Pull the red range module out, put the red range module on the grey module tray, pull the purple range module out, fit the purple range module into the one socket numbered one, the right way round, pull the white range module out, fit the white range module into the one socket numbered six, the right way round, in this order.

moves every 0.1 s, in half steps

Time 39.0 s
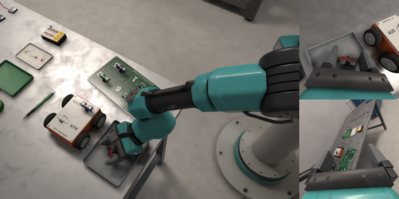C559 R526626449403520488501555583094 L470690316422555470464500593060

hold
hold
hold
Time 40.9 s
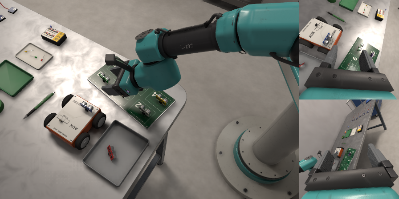C559 R526626449403520488501555583094 L472664367423558527533499595060

L504496592498536499500
L506494593500534500500
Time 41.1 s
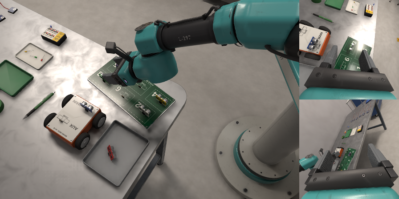C559 R526626449403520488501555583094 L473664378428558537545500589060

L507498592499534502500
L506504590499534502500
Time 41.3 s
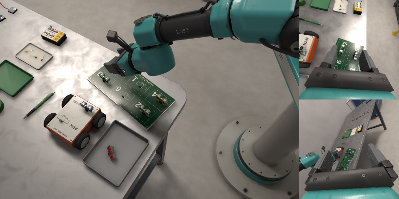C559 R526626449403520488501555583094 L474664388432558545556501583060

L503528575498530499500
L504550559498522496500
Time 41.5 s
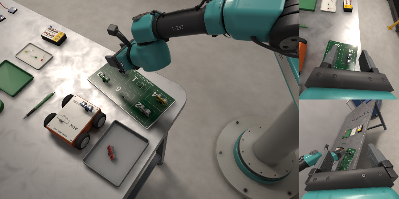C559 R526626449403520488501555583094 L474668396438560551565501576060

L502550534498512496500
L501538514498506496500
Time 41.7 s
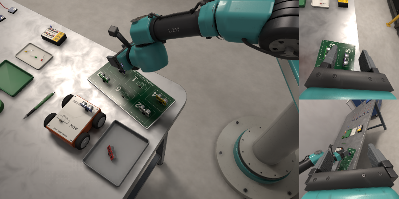C559 R526626449403520488501555583094 L475673399441561553567500574060

L499522502500502497500
hold
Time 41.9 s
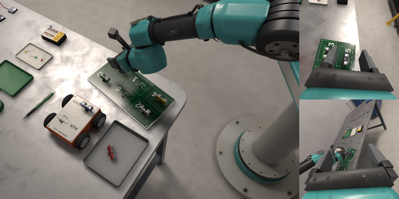C559 R526626449403520488501555583094 L474675399442561554568500574060

hold
hold
hold
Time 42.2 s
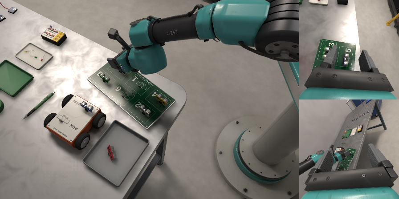C559 R526626449403520488501555583094 L474675399442561554568500574060

L500514497500500500474
L498526496499498502500
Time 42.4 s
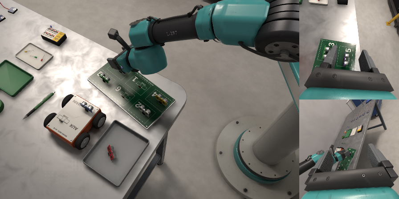C559 R526626449403520488501555583094 L475676398442561553568500574060

L497534497
L500536500
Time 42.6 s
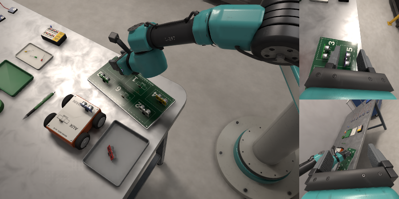C559 R526626449403520488501555583094 L474680398441561553567501574043

L500534500
L498526499
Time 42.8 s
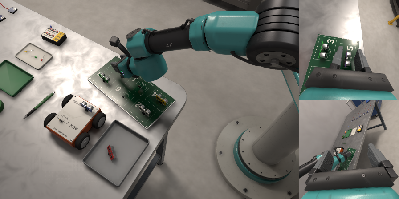C559 R526626449403520488501555583094 L474683398441561553567501574034

L500516500
L500504500
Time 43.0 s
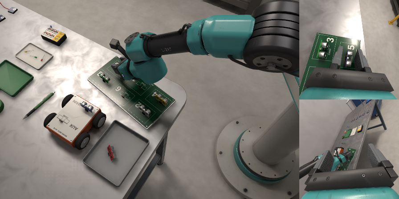C559 R526626449403520488501555583094 L474686398441561553567501574034

hold
hold
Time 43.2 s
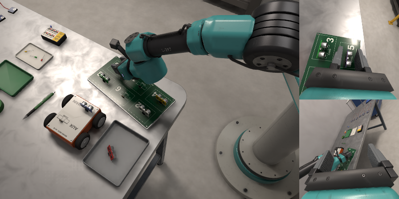C559 R526626449403520488501555583094 L474685398441561553567501574034

L500500500500500500466
hold
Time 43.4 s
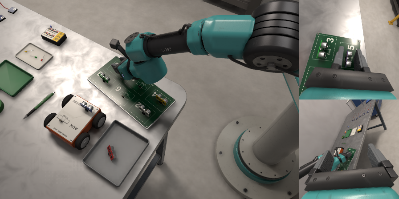C559 R526626449403520488501555583094 L474685398441561553567501574026

hold
hold
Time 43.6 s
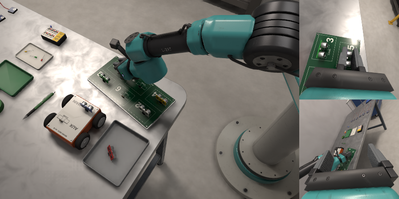C559 R526626449403520488501555583094 L474685398441561553567501574015

hold
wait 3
L500496500
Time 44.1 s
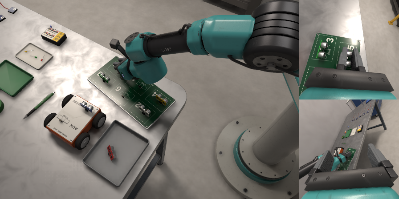C559 R526626449403520488501555583094 L474685398441561553567500574014

L500492500
L500488500
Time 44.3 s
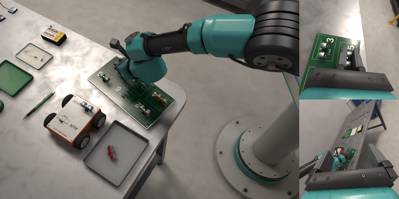C559 R526626449403520488501555583094 L474685398441562553567500574014

L500484500
L500476500
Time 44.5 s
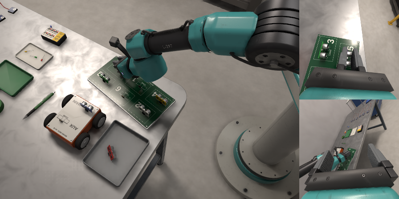C559 R526626449403520488501555583094 L474683398441561553567501574014

L500478500
L500484500
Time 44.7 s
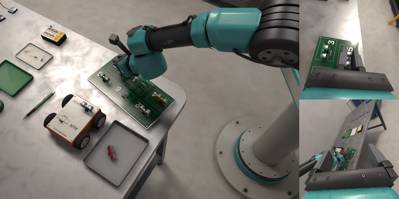C559 R526626449403520488501555583094 L474680398441561553567501574014

hold
hold
hold
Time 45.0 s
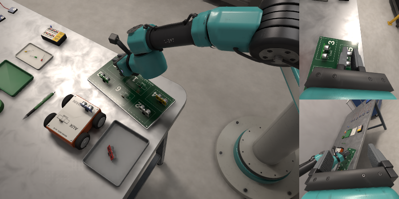C559 R526626449403520488501555583094 L474680398441561553567501574014

L503482497
L511466491
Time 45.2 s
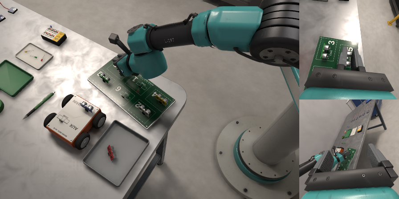C559 R526626449403520488501555583094 L474678398441561553567501574014

L534470471
L554486451
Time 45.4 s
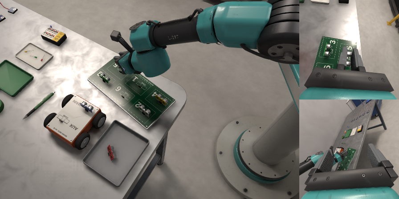C559 R526626449403520488501555583094 L478675395441561552567501574014

L562494442
L563500446
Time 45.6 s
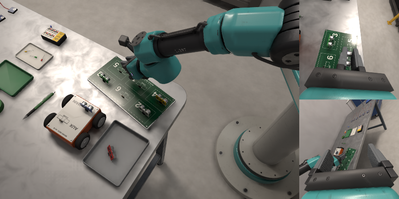C559 R526626449403520488501555583094 L484674389441561552566501575014

L551516454
L535536469
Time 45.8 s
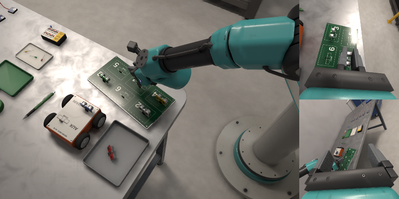C559 R526626449403520488501555583094 L490675384441562552567501575014

L517544483
L507540492
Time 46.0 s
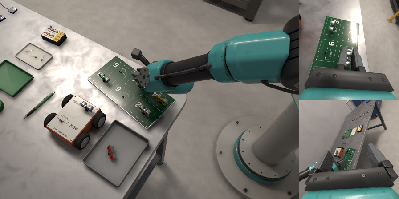C559 R526626449403520488501555583094 L492680382441562552567501574014

L501526498
hold
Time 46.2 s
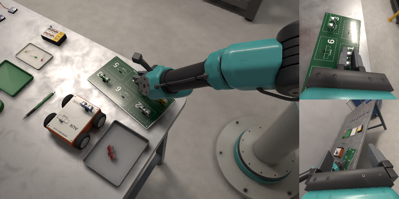C559 R526626449403520488501555583094 L492683382441562553567500574014

hold
L500500500
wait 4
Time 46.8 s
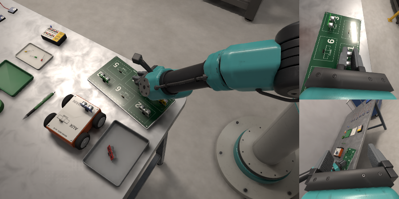C559 R526626449403520488501555583094 L492683382441562553567500574014

L502502501
L502504501
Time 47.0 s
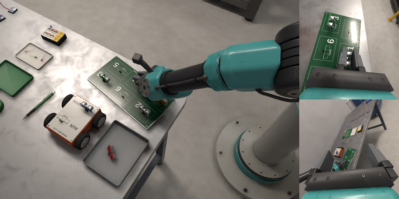C559 R526626449403520488501555583094 L493684382441562553567500574014

L500506500
L500506500
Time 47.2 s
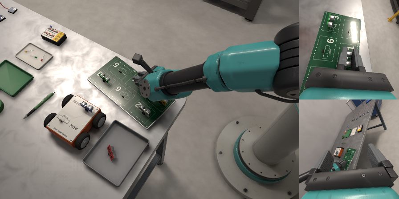C559 R526626449403520488501555583094 L493684382441561553567501574014

L500508500
L500510500
